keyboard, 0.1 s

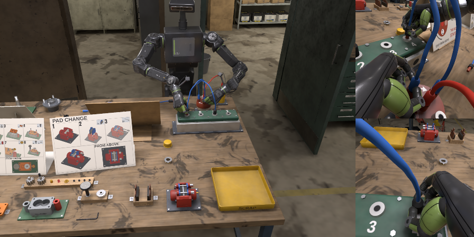R 63 980 1553, 55 83 -11, -19 -1 -98, 7, tips 18 31 106, 18 60 108, 7 45 63, -10 43 56, -22 42 50. L 169 993 1719, -70 64 32, 43 2 90, 4, tips 20 -33 105, 20 -59 107, 6 -45 63, -10 -43 56, -22 -42 51. Base. Camera 1106, 0 55 83, 100 0 0

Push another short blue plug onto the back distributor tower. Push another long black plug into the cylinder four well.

R> a1 f5 x7 L> f1 s1 x4
